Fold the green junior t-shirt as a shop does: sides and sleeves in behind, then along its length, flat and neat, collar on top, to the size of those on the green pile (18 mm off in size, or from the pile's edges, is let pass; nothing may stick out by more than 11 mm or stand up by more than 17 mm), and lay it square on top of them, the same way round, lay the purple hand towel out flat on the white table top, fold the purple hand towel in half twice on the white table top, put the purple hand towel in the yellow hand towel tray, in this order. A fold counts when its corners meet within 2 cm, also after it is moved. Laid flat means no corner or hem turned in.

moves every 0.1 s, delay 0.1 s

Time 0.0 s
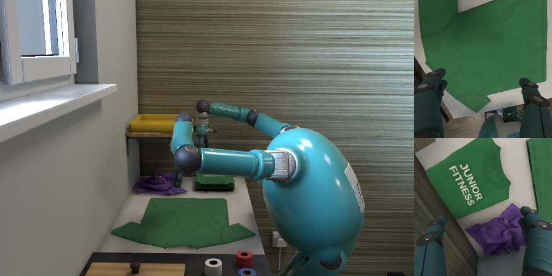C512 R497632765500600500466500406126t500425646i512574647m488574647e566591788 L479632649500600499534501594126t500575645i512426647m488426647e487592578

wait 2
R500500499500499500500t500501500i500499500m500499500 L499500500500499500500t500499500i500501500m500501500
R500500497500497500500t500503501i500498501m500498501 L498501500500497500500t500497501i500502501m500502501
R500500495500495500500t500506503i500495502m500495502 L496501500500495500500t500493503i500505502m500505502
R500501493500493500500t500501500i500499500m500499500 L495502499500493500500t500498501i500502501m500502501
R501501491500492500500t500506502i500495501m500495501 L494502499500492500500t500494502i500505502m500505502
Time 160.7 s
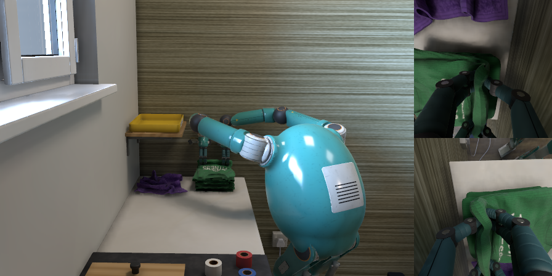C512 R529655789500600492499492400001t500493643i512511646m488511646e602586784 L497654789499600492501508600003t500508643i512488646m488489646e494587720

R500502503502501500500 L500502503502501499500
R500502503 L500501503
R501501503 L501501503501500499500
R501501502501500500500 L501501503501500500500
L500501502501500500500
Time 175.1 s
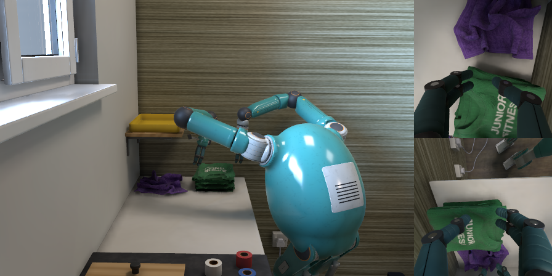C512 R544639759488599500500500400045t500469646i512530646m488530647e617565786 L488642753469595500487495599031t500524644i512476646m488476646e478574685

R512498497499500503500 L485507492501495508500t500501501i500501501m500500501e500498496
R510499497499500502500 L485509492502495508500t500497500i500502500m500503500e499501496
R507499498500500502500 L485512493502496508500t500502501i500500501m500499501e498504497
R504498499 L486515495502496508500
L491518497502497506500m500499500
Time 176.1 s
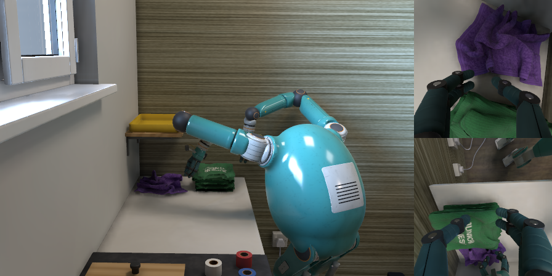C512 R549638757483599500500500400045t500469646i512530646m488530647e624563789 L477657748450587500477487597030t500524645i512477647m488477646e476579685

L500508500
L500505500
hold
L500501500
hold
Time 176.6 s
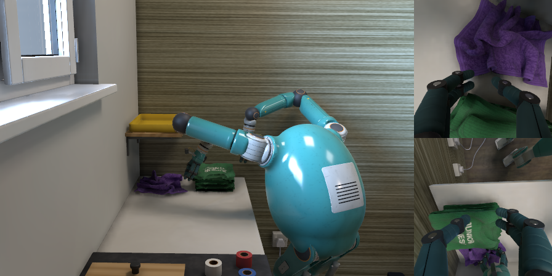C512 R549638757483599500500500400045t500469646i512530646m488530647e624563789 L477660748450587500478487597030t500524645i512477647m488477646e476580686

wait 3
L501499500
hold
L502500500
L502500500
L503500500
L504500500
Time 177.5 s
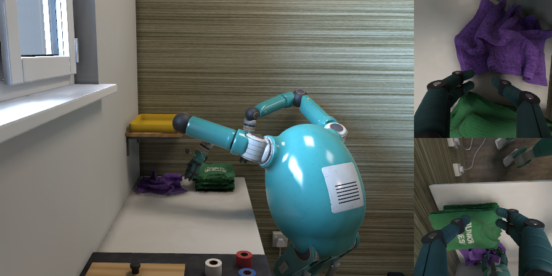C512 R549638757483599500500500400045t500469646i512530646m488530647e624564789 L478659748450587500478487597030t500524645i512477647m488477646e476580686

L504500500
L504500500
L504499500
L504498500
L504498499
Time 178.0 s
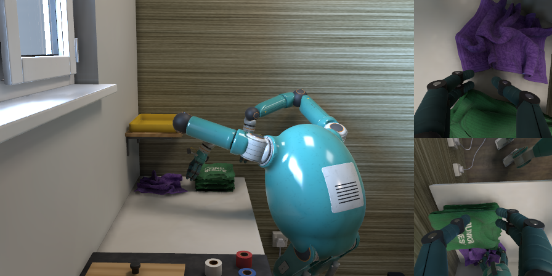C512 R549638757483599500500500400045t500469646i512530646m488530647e624563789 L480659748450587500478487597030t500524645i512477647m488477646e477580687

L504499499
L504498500
L504498500
L504498500
L503498500
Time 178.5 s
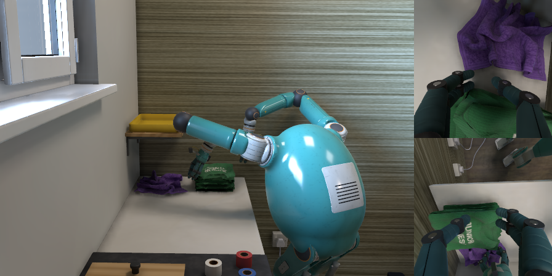C512 R549638757483599500500500400045t500469646i512530646m488530647e624563789 L482658748450587500478487597030t500524645i512477647m488477646e477580688

L503498500
L504498500
L504498501
L504498501
L504498500
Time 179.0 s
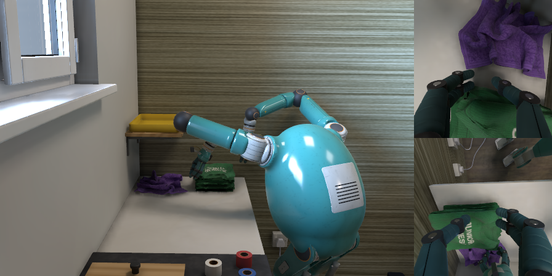C512 R549638757483599500500500400045t500469646i512530646m488530647e624564789 L484657748450587500478487597030t500524645i512477647m488477646e477579689

L504498500
L503499500
L502500499
L502500499
L501499500
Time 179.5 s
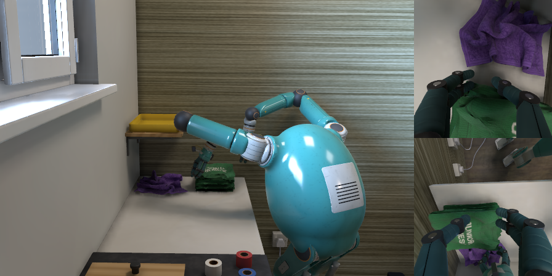C512 R549638757483599500500500400045t500469646i512530646m488530647e624564789 L486657748450587500478487597030t500524645i512477647m488477646e478579689

hold
L500500500
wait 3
L500499500
L499497500e501495499
L498494500
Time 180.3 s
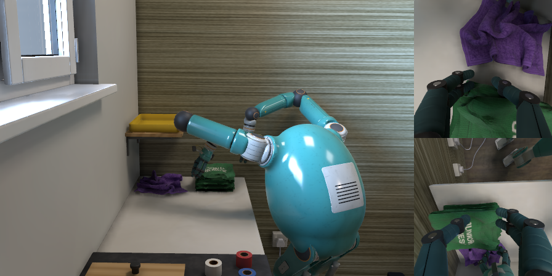C512 R549638757483599500500500400045t500469646i512530646m488530647e624563789 L486656748450587500478487597030t500524645i512477647m488477646e478578689

L498491500
L499490500
L500489500
R500500500 L500489500
L500490500
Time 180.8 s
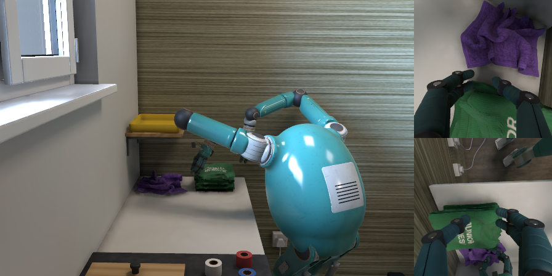C512 R549638757483599500500500400045t500469646i512530646m488530647e624563789 L486650748450587500478487597030t500524645i512477647m488477646e478576687

L500490500
L500489500
L501489500
L501491500
L501494500
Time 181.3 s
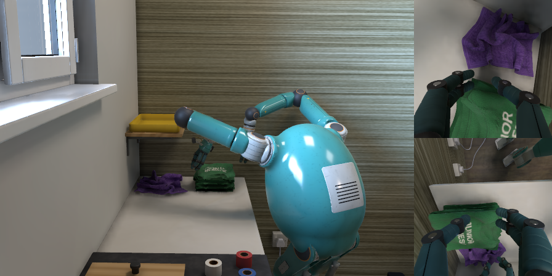C512 R549638757483599500500500400045t500469646i512530646m488530647e624563789 L486645748450587500478487597030t500524645i512477647m488477646e478574686

L500496500
L500498500
hold
hold
L502500501501500500500
L503500501501501499500
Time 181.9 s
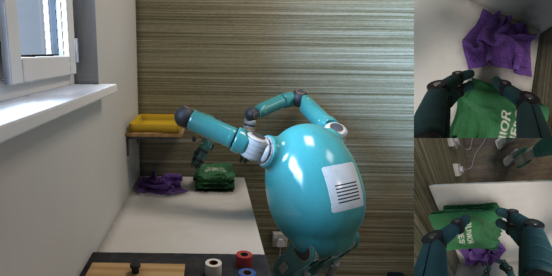C512 R549638757483599500500500400045t500469646i512530646m488530647e624563789 L486644748450587500477487597030t500524645i512477647m488477646e479573686

L506500502500502497500
L508500503500502495500t500501500m500499500
L511500505501503494500
L514500505502504493500i500499500
L516501505502506491500t500501500
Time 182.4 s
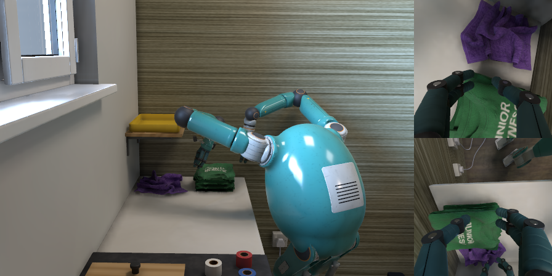C512 R549638757483599500500500400045t500469646i512530646m488530647e624563789 L491644750457590503481487597031t500525645i512477647m488476647e478574686

L517501505502506490500t500501500m500499500
L517501505501506490500i500499500e500498497
L517502505501506490500t500501500i500499500m500499500
L517502504502506490500
L516503503502506490500t500501500i500499500m500499500
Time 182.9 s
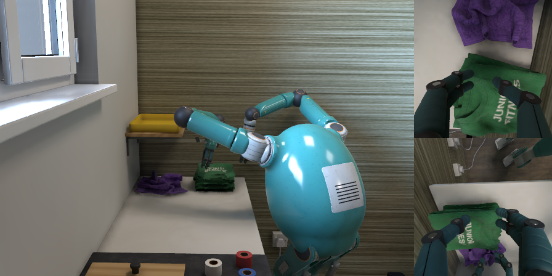C512 R549638757483599500500500400045t500469646i512530646m488530647e624563789 L500645753473596509488487598033t500526645i512476647m488475647e478574684

L515504502502506490500
L516505501501505490500
L517508500501504492500
L517513500501504494500
L516517500501503495500
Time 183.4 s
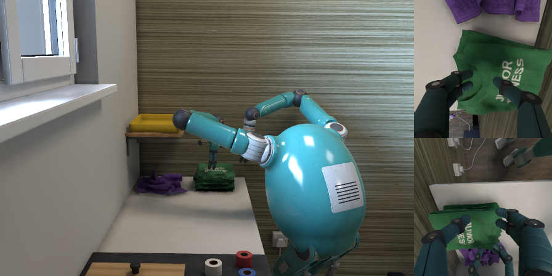C512 R549638757483599500500500400045t500469646i512530646m488530647e624563789 L509647754491599514496485599035t500526645i512475647m488475647e477576682

L513518500501503495500
L507515500501502496500
L503513500501502497500
L501510500
L500508500
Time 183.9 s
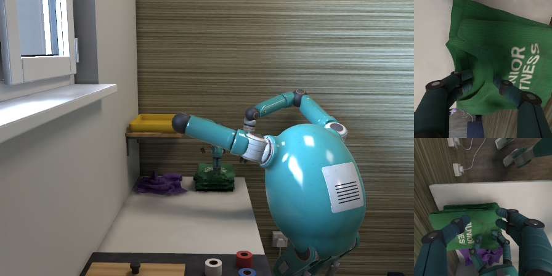C512 R549638757483599500500500400045t500469646i512530646m488530647e624563789 L515656754500599516500484599035t500526645i512475647m488475647e475581683

L500506500
L500504500
L500502500
hold
L499501500
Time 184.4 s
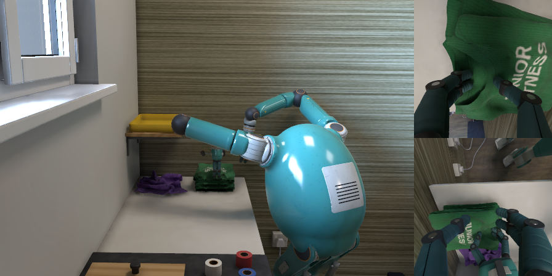C512 R549638757483599500500500400045t500469646i512530646m488530647e624563789 L515659754500599516500484599035t500526645i512475647m488475647e475582684

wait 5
L500501500
hold
hold
L500501501
hold
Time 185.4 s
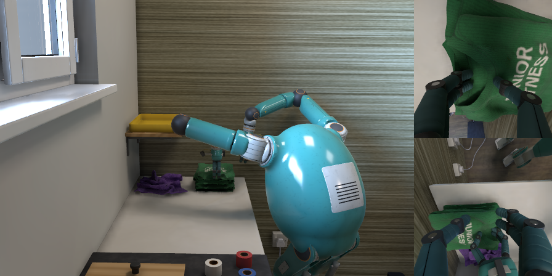C512 R549638757483599500500500400045t500469646i512530646m488530647e624563789 L515659754500599516500484599035t500526645i512475647m488475647e475582684

L500501500
L500501500
L500501500
L500501500
L500501500
hold
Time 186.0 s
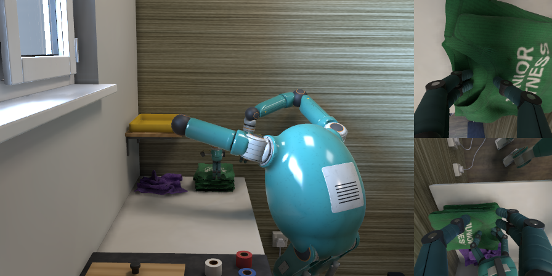C512 R549638757483599500500500400045t500469646i512530646m488530647e624563789 L515660754500599516500484599035t500526645i512475647m488475647e475582684

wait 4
L500501500
L499501500
L499501499
L498501498
L498501498
L498501498
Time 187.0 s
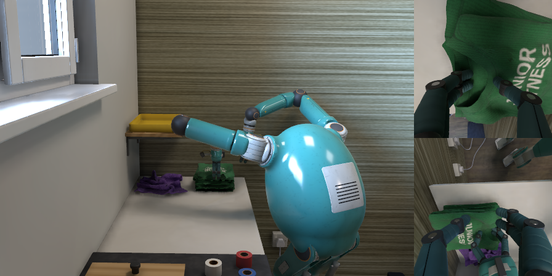C512 R549638757483599500500500400045t500469646i512530646m488530647e624563789 L514660754500599516500484599035t500527645i512475647m488475647e475582683

L497501498
L497501498
L497501498
L498501497
L498501497
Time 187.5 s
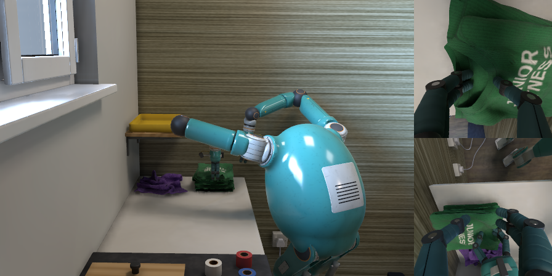C512 R549638757483599500500500400045t500469646i512530646m488530647e624563789 L513661753500599516500484599035t500527645i512475647m488475647e475582682

L497501498i500499500
L497501498
L497501498m500499500
L498501498
hold
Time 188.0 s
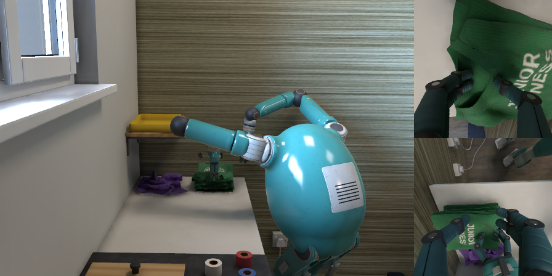C512 R549638757483599500500500400045t500469646i512530646m488530647e624563789 L511661751500599516500484599035t500527645i512475646m488475646e474583680

L499501499
hold
Li500498500
hold
hold
Lm500499501
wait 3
L501500500m500499500
L503500500i500500501
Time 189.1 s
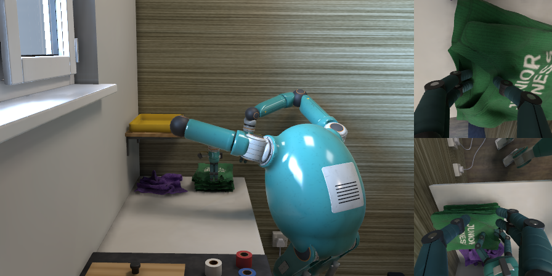C512 R549638757483599500500500400045t500469646i512530646m488530647e624563789 L511661751500599516500484599035t500527645i512474646m488474647e474583680

L505500500
L505500500
L505500500
L505500500
L504500500
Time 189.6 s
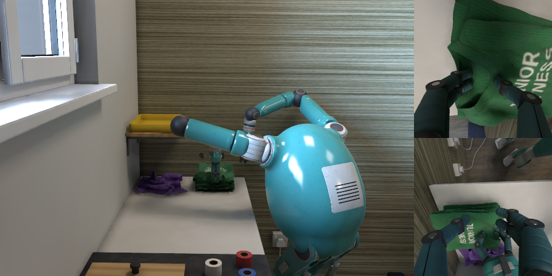C512 R549638757483599500500500400045t500469646i512530646m488530647e624563789 L514661751500599516500484599035t500527645i512474647m488474647e474583681

L503501500
L502501500i500500499m500499499
hold
L501500500
hold
hold
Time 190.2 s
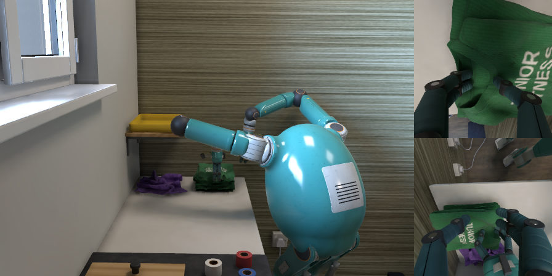C512 R549638757483599500500500400045t500469646i512530646m488530647e624563789 L515661751500599516500484599035t500527645i512474646m488474646e475583682

L500498500m500500501
L500496500
L500492500
L500488500
L500485500
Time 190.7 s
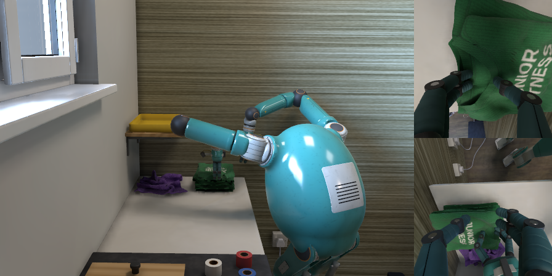C512 R549638757483599500500500400045t500469646i512530646m488530647e624563789 L515659751500599516500484599035t500527645i512474646m488474647e475582682

L500483500
L499483500
L500483499
L500483498
L500483496
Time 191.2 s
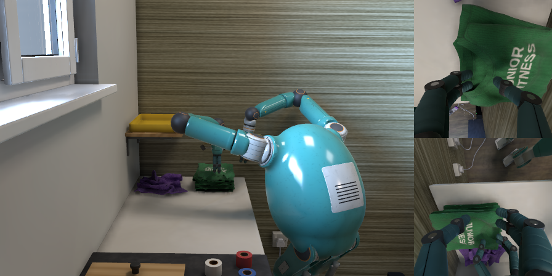C512 R549638757483599500500500400045t500469646i512530646m488530647e624563789 L515648751500599516500484599035t500527645i512474646m488474647e475578679

L500483495
L500483495
L500486495
L500488496
L500491497
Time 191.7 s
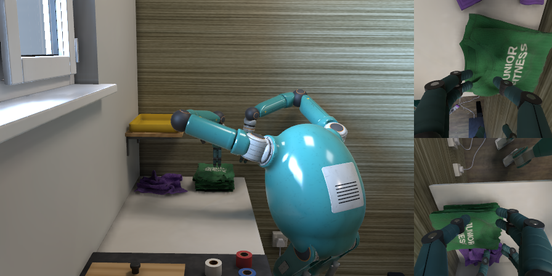C512 R549638757483599500500500400045t500469646i512530646m488530647e624563789 L515641748500599516500484599035t500527645i512474646m488474647e475576676

L500494498
hold
hold
hold
B498502504
B493507514
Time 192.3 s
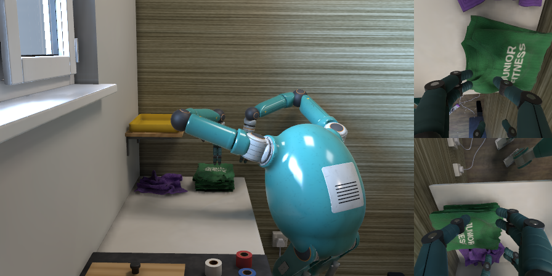C512 R549638757483599500500500400045t500469646i512530646m488530647e624563789 L515639747500599516500484599035t500527645i512474646m488474647e476575675

B487514528
B481521541
B475526552
B472529559
B470531563
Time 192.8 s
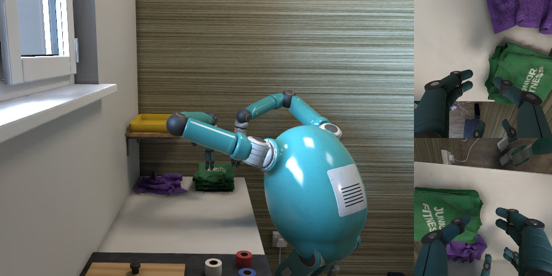C512 R532638730483599497517500401045t500469646i512530646m488530647e601563774 L500639715497599516483484597035t500527645i512474646m488474647e474575636

B471530561
B472528557
B477524548
L501500501 B483519537
B489512524
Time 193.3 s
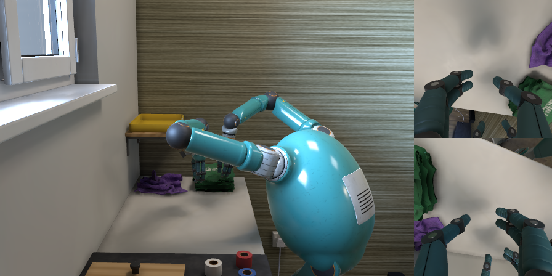C512 R520638695484599495535500406045t500469646i512530646m488530647e581563753 L491639675494599516466483592035t500527645i512474646m488474647e479575596

B496505510
hold
hold
hold
hold
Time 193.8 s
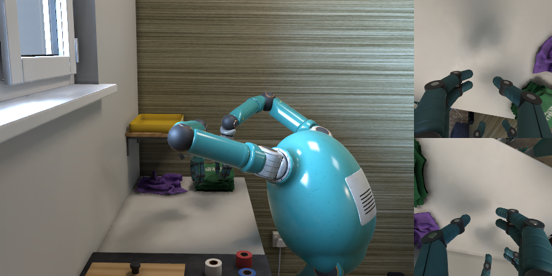C512 R518638691484599494537500407045t500469646i512530646m488530647e576563748 L490639669494599515463484591035t500527645i512474646m488474647e481575587

hold
hold
hold
hold
R501500501 L500500500500501500500
